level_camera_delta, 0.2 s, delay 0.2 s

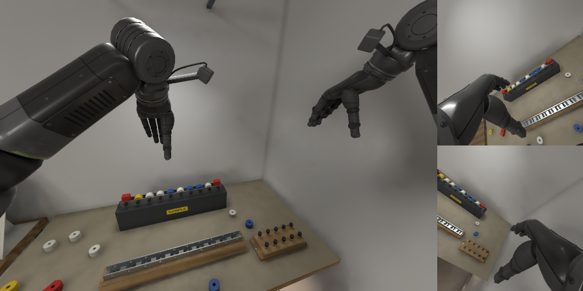R 298 94 402, 0 100 0, -32 0 95, 96, tips 15 -12 123, 21 106 124, 4 106 125, -13 107 122, -28 104 102. L -133 145 380, 0 100 0, 32 0 -95, 96, tips 15 12 123, 21 -106 124, 4 -106 125, -13 -107 122, -28 -104 102. Base. Head -18 18. Camera 626, 0 35 94, 100 -1 0

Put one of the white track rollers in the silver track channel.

R506504505499500501500 L506501505500500500500 B500500500
